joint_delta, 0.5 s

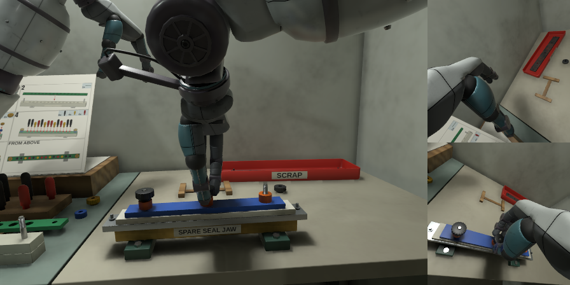R joints 134 31 -110 134 49 -71 93, 559 54 97, 0 0 -100, 93 36 0, 18, tips 19 37 153, 35 74 154, 10 76 154. L joints 80 45 -7 119 52 -116 28, 677 360 312, 0 0 -100, -100 0 0, 119, tips 21 13 152, 30 -130 154, 6 -130 154. Torso joints 354. Base. Camera 231 -174 242, 83 53 -17, 53 -85 -3

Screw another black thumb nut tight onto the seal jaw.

R460390548453612204879483t509541483i496481492m498480491 L495502499502500504502500 T503 B500500500
